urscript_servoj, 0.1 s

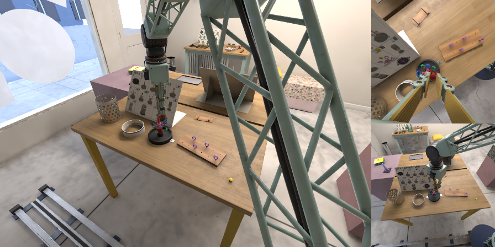R joints -25 35 85 0 60 95, 789 351 207, 0 0 -100, -94 -33 0, 20. Torso joints 56. Base. Camera 67 212 651, 80 1 -59, 2 -100 0
servoj([-0.4325, 0.6055, 1.4915, 0.0020, 1.0446, 1.6629])
rq_move(226)
set_torso([0.056])
set_base([0.000, 0.000, 0.0000])

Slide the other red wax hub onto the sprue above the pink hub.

servoj([-0.4345, 0.6121, 1.4803, 0.0018, 1.0493, 1.6651])
rq_move(255)
set_base([0.000, 0.000, -0.0001])
